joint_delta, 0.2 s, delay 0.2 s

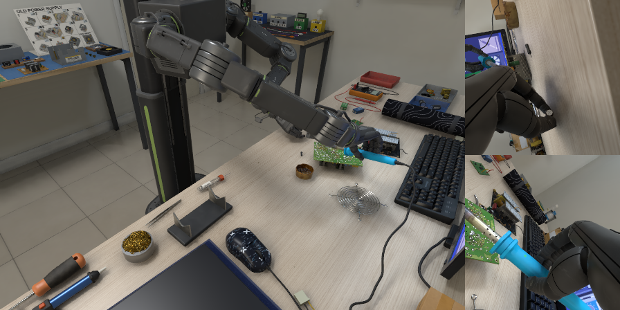R joints 90 26 -125 53 13 29 66, 706 -118 116, 40 25 -88, 32 87 39, 16, tips 13 23 104, 17 51 106, 4 51 106, -10 51 103, -23 47 92. L joints 53 33 -100 114 -15 -77 32, 478 72 11, 64 47 -61, -60 80 -1, 0, tips 13 -31 105, 13 -49 106, 6 -37 57, -8 -34 52, -18 -33 46. Torso joints 669. Base. Camera 689 -849 553, -39 72 -57, 88 48 -1

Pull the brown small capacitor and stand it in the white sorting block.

R501500500501500500500485t500515496i500491497m500497499r500499500l500500500 L515553583564619526540500t500495499i501506499m500500499r500500500l500499499
